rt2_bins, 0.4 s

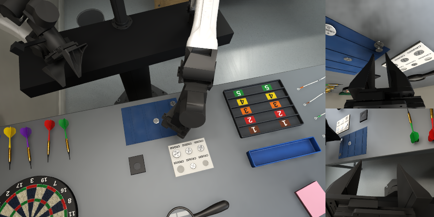R 256 -219 113, 70 28 -66, -16 -83 -53, 75. L 483 73 26, 25 -33 -91, 80 60 0, 23. Camera 665 -49 631, -39 13 -91, 32 95 0

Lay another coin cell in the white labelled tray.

0 128 128 128 128 128 128 0 128 128 121 128 128 128 176
